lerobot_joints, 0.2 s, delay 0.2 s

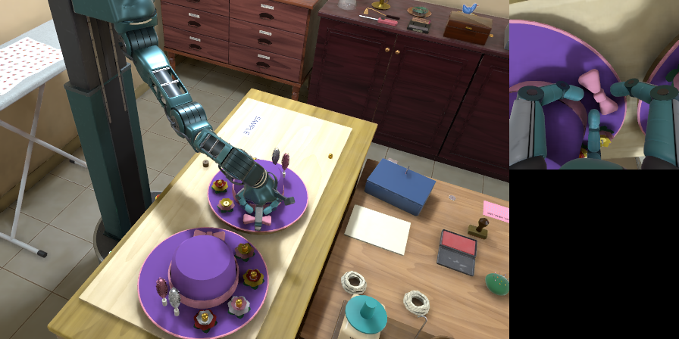R joints 31 67 37 40 -97 104, 631 -245 48, 0 0 -100, -60 -80 0, 42, tips 0 -26 136, 31 18 140, -23 13 136. Torso joints 597. Base. Camera 931 -1026 1001, -28 68 -68, 90 42 5
{"j1.pos": 30.6, "j2.pos": 66.9, "j3.pos": 37.3, "j4.pos": 40.0, "j5.pos": -96.8, "j6.pos": 103.9, "grip.pos": 28, "thumb_x.pos": 0.0, "thumb_y.pos": -26.0, "thumb_z.pos": 136.4, "index_x.pos": 30.6, "index_y.pos": 17.6, "index_z.pos": 139.9, "middle_x.pos": -23.1, "middle_y.pos": 13.3, "middle_z.pos": 135.9, "t1.pos": 596.7, "forward.pos": 0.0, "left.pos": 0.0, "turn_left.pos": 0.0}

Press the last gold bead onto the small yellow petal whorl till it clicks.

{"j1.pos": 27.4, "j2.pos": 69.4, "j3.pos": 48.5, "j4.pos": 40.4, "j5.pos": -104.3, "j6.pos": 116.9, "grip.pos": 26, "thumb_x.pos": 0.0, "thumb_y.pos": -25.8, "thumb_z.pos": 136.4, "index_x.pos": 25.9, "index_y.pos": 15.3, "index_z.pos": 136.4, "middle_x.pos": -22.5, "middle_y.pos": 13.3, "middle_z.pos": 135.9, "t1.pos": 596.7, "forward.pos": 0.0, "left.pos": 0.0, "turn_left.pos": 0.0}
